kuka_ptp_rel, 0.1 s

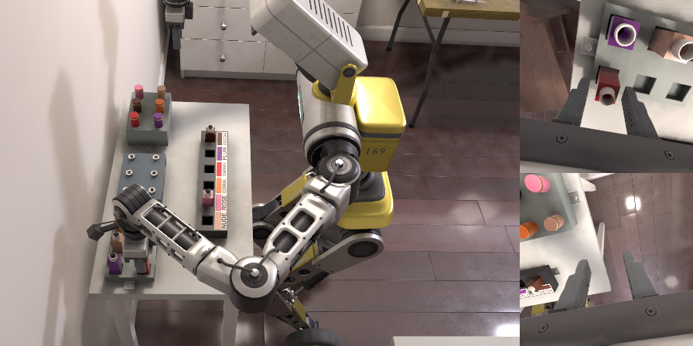R joints 136 61 -125 98 -69 93 -149, 424 -343 205, 0 0 -100, 0 -100 0, 40. L joints 83 56 -82 96 86 -93 40, 466 290 70, 0 0 -100, 1 -100 0, 40. Torso joints 330. Base. Camera 301 938 1153, -8 -64 -76, -100 3 8

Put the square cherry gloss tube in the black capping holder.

L: PTP_REL {A1 -0.35, A2 -0.13, A3 -0.13, A4 0.00, A5 -0.26, A6 0.38, A7 0.13}
